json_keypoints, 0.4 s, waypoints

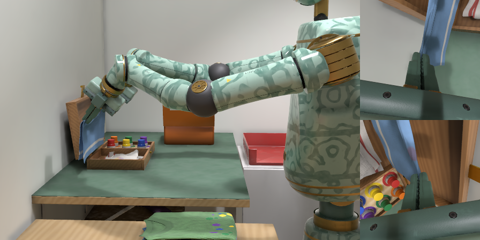R 748 -176 185, 63 -17 -76, 77 6 63, 2. L 733 33 179, 64 -26 -72, -76 -6 -65, 2. Base. Camera 242 1430 399, 15 -98 -15, -99 -15 0
{"right": {"points": [671.9, -156.1, 275.4, 739.3, -176.7, 177.6, 756.3, -175.3, 191.5]}, "left": {"points": [657.1, 64.3, 265.9, 725.1, 31.9, 171.8, 741.9, 33.1, 186.1]}, "base": [0.0, 0.0, 0.000]}

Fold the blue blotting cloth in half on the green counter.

{"right": {"points": [648.0, -157.1, 212.9, 716.6, -177.4, 115.8, 734.3, -175.9, 130.8]}, "left": {"points": [629.5, 56.3, 203.0, 698.0, 23.8, 109.2, 715.5, 25.1, 124.4]}, "base": [0.1, 0.2, 0.000]}
